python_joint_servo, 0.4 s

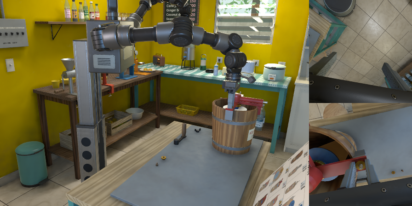R joints 99 13 -129 43 -70 32 -36, 685 -298 279, 0 -1 -100, -36 -93 1, 23. L joints -20 138 20 101 -71 42 126, 448 474 526, 0 0 -100, 0 100 0, 110. Torso joints 940. Base. Camera 466 -1469 640, -11 95 -30, 99 12 1
right.servo_j([1.728, 0.229, -2.247, 0.756, -1.218, 0.557, -0.625])
right.gripper.move(0.023)
left.servo_j([-0.353, 2.416, 0.357, 1.767, -1.241, 0.732, 2.205])
left.gripper.move(0.110)
torso.move(0.940)
base.move(0.000, 0.000, 0.000)

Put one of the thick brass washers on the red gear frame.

right.servo_j([1.728, 0.226, -2.251, 0.752, -1.220, 0.561, -0.627])
right.gripper.move(0.040)
left.servo_j([-0.353, 2.417, 0.357, 1.766, -1.241, 0.732, 2.204])
